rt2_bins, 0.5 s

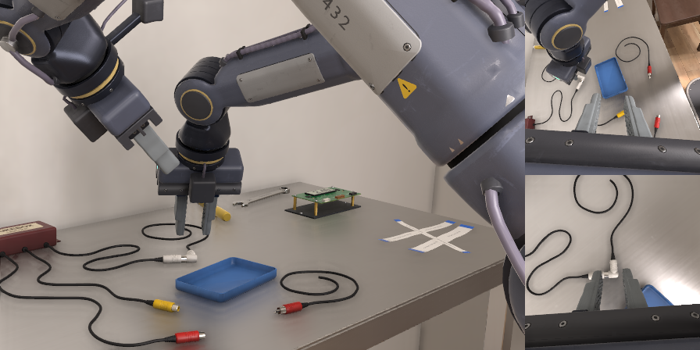R 732 -86 59, 37 -24 -90, -56 -83 0, 26. L 601 86 202, 9 -72 -68, -93 19 -32, 30. Camera -54 620 361, 67 -72 -21, -73 -69 4

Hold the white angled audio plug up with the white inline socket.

0 131 125 119 128 128 128 195 127 128 128 128 128 128 185
